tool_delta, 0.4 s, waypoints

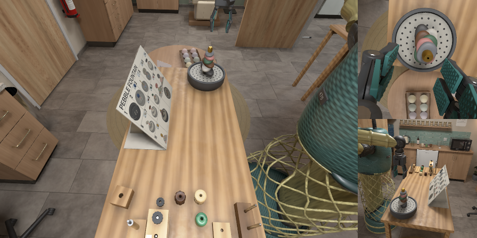R 200 329 841, 1 100 -1, -98 1 18, 60. Base. Camera 1458, 1 78 63, 100 -1 0

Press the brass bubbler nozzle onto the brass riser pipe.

done
